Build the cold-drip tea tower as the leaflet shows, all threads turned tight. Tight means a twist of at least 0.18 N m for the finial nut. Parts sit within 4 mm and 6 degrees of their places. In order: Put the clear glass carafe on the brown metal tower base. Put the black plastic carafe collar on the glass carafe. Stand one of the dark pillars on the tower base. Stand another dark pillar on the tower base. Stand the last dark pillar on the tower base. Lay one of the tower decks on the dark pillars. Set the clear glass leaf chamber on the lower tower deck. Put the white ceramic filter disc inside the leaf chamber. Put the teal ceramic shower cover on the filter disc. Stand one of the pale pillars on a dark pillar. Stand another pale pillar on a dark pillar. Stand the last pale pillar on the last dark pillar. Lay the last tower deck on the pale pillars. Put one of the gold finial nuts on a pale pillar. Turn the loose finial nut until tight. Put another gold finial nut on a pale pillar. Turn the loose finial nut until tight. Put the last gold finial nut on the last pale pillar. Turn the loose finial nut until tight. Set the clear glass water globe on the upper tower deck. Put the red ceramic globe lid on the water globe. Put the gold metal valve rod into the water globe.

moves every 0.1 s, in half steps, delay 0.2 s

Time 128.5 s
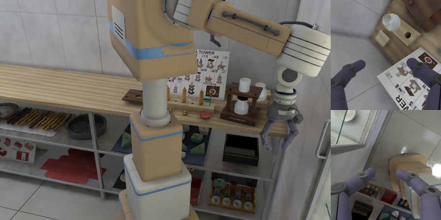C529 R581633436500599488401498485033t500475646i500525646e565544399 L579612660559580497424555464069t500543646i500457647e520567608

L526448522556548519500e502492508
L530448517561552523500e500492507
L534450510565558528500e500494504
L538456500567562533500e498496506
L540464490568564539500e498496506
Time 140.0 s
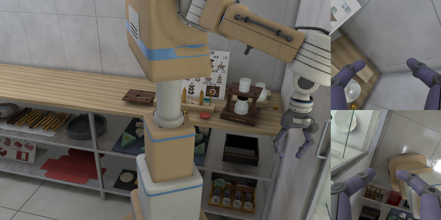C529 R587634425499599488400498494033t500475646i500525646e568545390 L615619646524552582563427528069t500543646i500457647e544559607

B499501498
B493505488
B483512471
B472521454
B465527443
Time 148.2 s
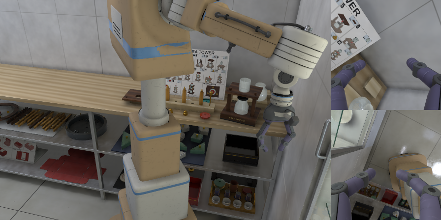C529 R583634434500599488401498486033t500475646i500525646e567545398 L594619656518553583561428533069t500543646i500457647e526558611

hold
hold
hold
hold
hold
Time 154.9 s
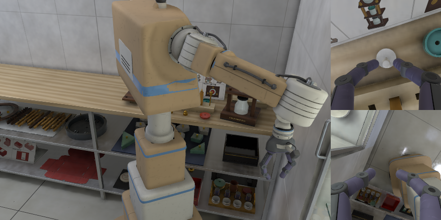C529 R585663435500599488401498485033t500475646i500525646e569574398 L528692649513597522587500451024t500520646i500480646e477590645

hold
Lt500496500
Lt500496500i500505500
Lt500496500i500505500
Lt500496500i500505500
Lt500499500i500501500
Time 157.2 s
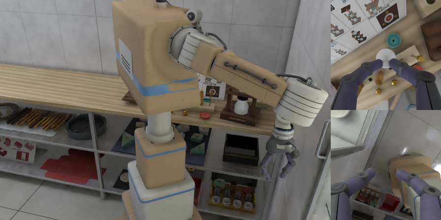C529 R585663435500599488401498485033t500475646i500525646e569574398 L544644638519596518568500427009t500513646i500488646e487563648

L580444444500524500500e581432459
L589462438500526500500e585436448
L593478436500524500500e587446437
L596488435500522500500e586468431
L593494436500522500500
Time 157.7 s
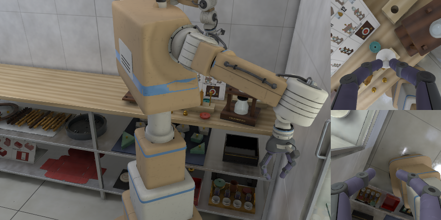C529 R585663435500599488401498485033t500475646i500525646e569574398 L565629624522597513550500414009t500513646i500488646e507546637

L593498436498522499500
L592498437499522497500
L580502444499520497500
L569512451501516498500
L542524472501510498500
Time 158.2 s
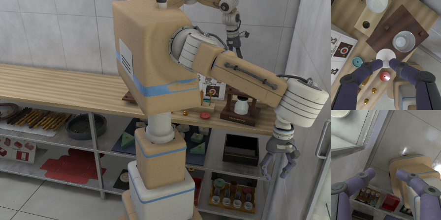C529 R585663435500599488401498485033t500475646i500525646e569574398 L591629607524597509532500405009t500513646i500488646e527546618

L517532487
L501522498
hold
hold
hold
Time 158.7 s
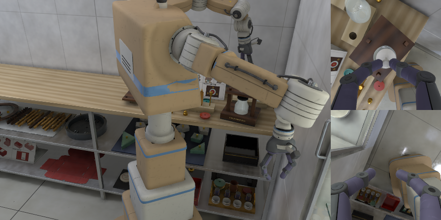C529 R585663435500599488401498485033t500475646i500525646e569574398 L599635602524597507527501404009t500513646i500488646e532550611

hold
hold
L495496504
L492496505
L493498503
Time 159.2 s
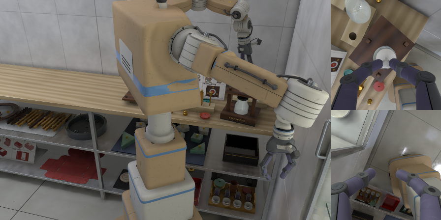C529 R585663435500599488401498485033t500475646i500525646e569574398 L599635602525597507527501404009t500513646i500488646e531550611

hold
hold
L496500502498500499500
L497504505497500498500
L497506505
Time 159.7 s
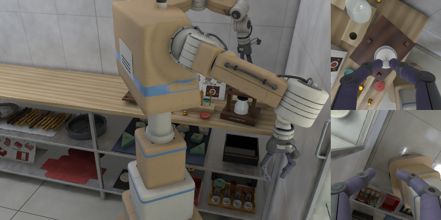C529 R585663435500599488401498485033t500475646i500525646e569574398 L599635602525597507527500404009t500513646i500488646e531550612

L496508502
L496510502498500499500
L496510500
L494510501
L496508502
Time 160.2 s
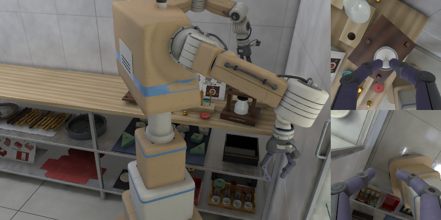C529 R585663435500599488401498485033t500475646i500525646e569574398 L599638602526596505527498404009t500513646i500488646e531552613

L496504502
hold
hold
L496516500
L494532501
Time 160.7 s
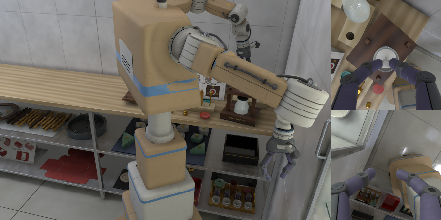C529 R585663435500599488401498485033t500475646i500525646e569574398 L599639602526596505527498404009t500513646i500488646e531553613

L496536502
L496530502
L496522500
L496514500501500498500
L497508501
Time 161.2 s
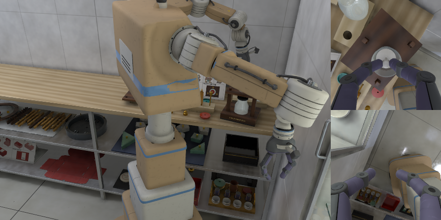C529 R585663435500599488401498485033t500475646i500525646e569574398 L599647603526597505527498404009t500513646i500488646e532558613

hold
hold
hold
L494494501t500497499i500505499
L494492501t500499500i500501500
L497488501t500502500i500498500
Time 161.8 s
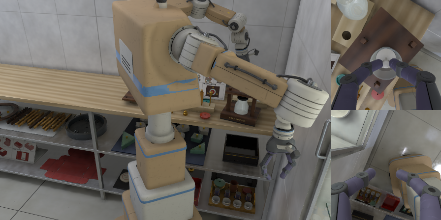C529 R585663435500599488401498485033t500475646i500525646e569574398 L599649602526596506527499404009t500513646i500488646e532559613

L497486501t500503500i500498500
L496476500i500498499
L494464501
L496452502
L496448502i500499500
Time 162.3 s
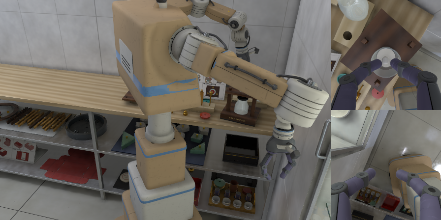C529 R585663435500599488401498485033t500475646i500525646e569574398 L599645602526596506527499404015t500516646i500485647e531556613

L494452501
L496464500
L497476501
hold
hold
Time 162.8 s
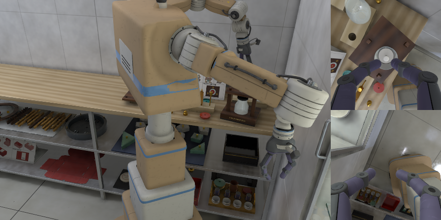C529 R585663435500599488401498485033t500475646i500525646e569574398 L599634602526596506527499404016t500516646i500485646e530550613

hold
L474498519500496500500t500512500i500488500
L450498537500492500500t500524500i500476500
L429496557500488500500t500529500i500470500
L417498564499484502500
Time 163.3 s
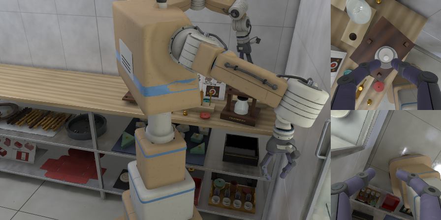C529 R585663435500599488401498485033t500475646i500525646e569574398 L596634605526596507529499404026t500522646i500480646e527549619

L413504566499482502500i500487500
L415512567501482503500
L420528563501480503500
L423544558502480501500
L431564553500480500500
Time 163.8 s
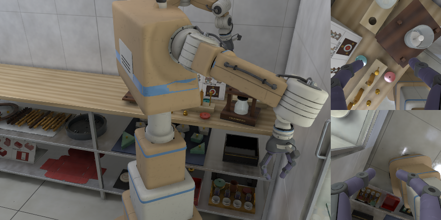C529 R585663435500599488401498485033t500475646i500525646e569574398 L575635621524596510542499409077t500547646i500453647e511550636

L441578545499480502500
L453588537499480502500e484546514
L464594527502482501500e498548503
L467598522503482499500e500554500
L468596520500482500500e503560495
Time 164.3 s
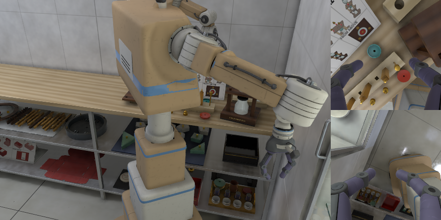C529 R585663435500599488401498485033t500475646i500525646e569574398 L560655633521597514558499419078t500547646i500453647e503561642

L471592520500484500500e502556494
L474584519501486498500e506552490
L479564515501490498500e503540492
L485542509501492498500
L491520504
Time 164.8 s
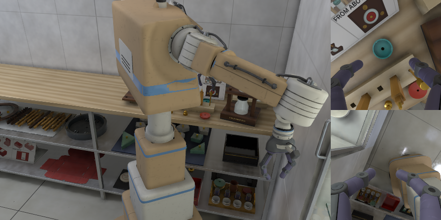C529 R585663435500599488401498485033t500475646i500525646e569574398 L553680639518597518569501428078t500547646i500453647e503575641

hold
hold
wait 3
L499496497
hold
L499498497
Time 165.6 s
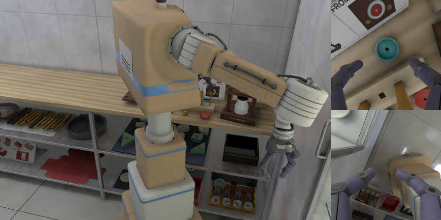C529 R585663435500599488401498485033t500475646i500525646e569574398 L552684640518597519571501430078t500547646i500453647e503576640

hold
hold
L504522505t500499500
L508548510t500496500i500506500
L511562512498500499500t500497500i500503500
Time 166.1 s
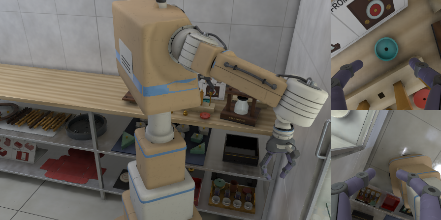C529 R585663435500599488401498485033t500475646i500525646e569574398 L553686640518597519571501430078t500547646i500453647e504578639

L511562512t500497500i500505500
L508552510t500501500i500501500
L505540508t500500499i500500499
L502520504t500500499i500499500
Lt500499500
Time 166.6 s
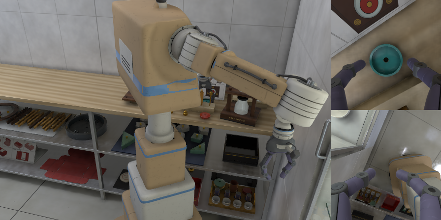C529 R585663435500599488401498485033t500475646i500525646e569574398 L556701642518597518571500430071t500545646i500457647e508589633

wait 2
Lt500495500i500505500
hold
Lt500495500i500505500
Lt500495500i500505500
Lt500495500i500505500
